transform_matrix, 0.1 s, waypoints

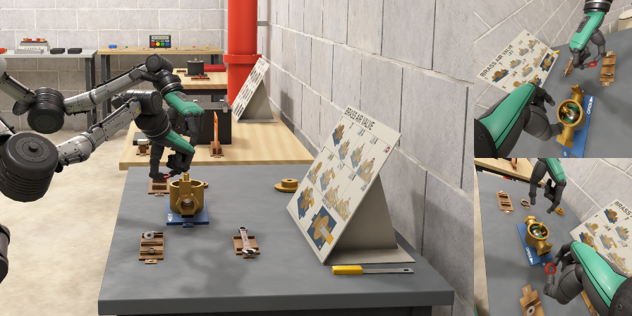R 477 -86 123, -8 13 -99, 85 53 0, 10, tips 18 29 107, 18 62 108, 7 45 63, -10 42 56, -22 41 51. L 546 88 164, -6 -10 -99, -58 81 -5, 25, tips 16 -20 124, 16 -74 125, 6 -44 70, -10 -41 62, -21 -39 56. Base. Camera 190 -1790 534, 25 95 -20, 97 -25 0
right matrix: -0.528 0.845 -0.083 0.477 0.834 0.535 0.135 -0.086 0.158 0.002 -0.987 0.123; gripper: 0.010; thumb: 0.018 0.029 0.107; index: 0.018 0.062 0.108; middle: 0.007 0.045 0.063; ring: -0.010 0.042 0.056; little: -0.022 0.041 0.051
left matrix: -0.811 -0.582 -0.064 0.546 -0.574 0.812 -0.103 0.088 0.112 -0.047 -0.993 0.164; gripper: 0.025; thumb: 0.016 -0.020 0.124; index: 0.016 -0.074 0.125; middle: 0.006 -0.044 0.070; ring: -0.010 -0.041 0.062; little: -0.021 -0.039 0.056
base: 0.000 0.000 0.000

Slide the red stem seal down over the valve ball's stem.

right matrix: -0.315 0.948 -0.052 0.504 0.936 0.319 0.151 -0.034 0.160 -0.001 -0.987 0.130; gripper: 0.000; thumb: 0.018 0.031 0.105; index: 0.019 0.058 0.107; middle: 0.007 0.044 0.064; little: -0.021 0.041 0.052
left matrix: -0.672 -0.729 -0.134 0.542 -0.698 0.683 -0.216 0.124 0.249 -0.051 -0.967 0.179; thumb: 0.015 -0.020 0.124; index: 0.016 -0.075 0.125; middle: 0.006 -0.044 0.074; ring: -0.010 -0.040 0.066; little: -0.022 -0.039 0.059
base: 0.000 -0.001 0.000
